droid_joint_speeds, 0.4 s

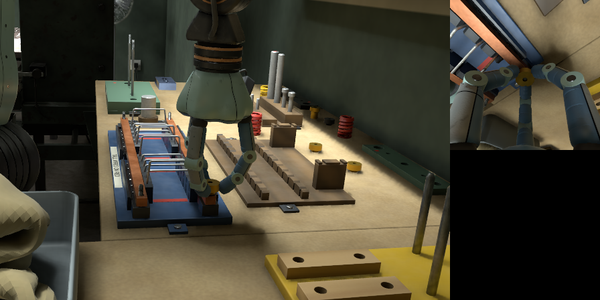R joints 26 -20 123 7 65 42, 285 -112 55, 0 0 -100, 34 -94 0, 19, tips 0 -17 146, 15 9 146, -15 9 146. Torso joints 21. Base. Camera 131 -752 304, 25 92 -30, 97 -24 7

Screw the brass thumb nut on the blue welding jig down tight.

[0.00, 0.00, 0.00, -0.01, 0.01, 2.04, 0.97, 0.000, 0.000, 0.000, 0.000, 0.000, 0.000, 0.000, 0.000, 0.000, 0.000, 0.000, 0.000, 0.000]
